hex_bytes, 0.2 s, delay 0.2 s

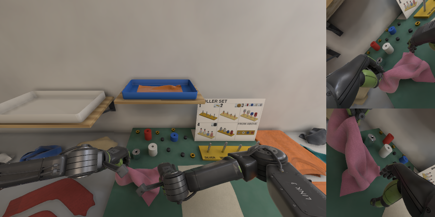R 0 560 268, 0 100 2, -21 -2 98, 74, tips 15 2 125, 21 92 125, 4 92 126, -12 92 121, -27 91 109. L -167 469 281, 0 100 2, -27 3 -96, 0, tips 15 -53 119, 22 -58 126, 4 -56 125, -12 -50 122, -28 -52 109. Base. Head 0 32. Camera 612, 0 52 85, 100 0 0

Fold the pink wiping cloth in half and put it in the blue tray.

8CE80D8127347EB8EC38E800800800800800800800800800800800800800800800800800800800800800FFF800800800800800800800800800800800800800800800800800800800800
